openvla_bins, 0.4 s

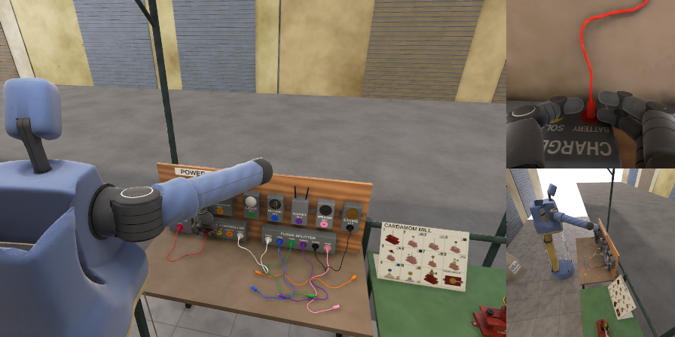R -269 380 1777, 6 82 57, -96 -10 24, 21, tips 0 -23 159, 15 21 160, -15 21 160. Base. Camera 1197, -1 -89 -46

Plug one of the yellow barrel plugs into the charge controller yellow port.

132 98 87 127 111 118 35 128 128 128 128 128 128 128 128 128 128 128 128
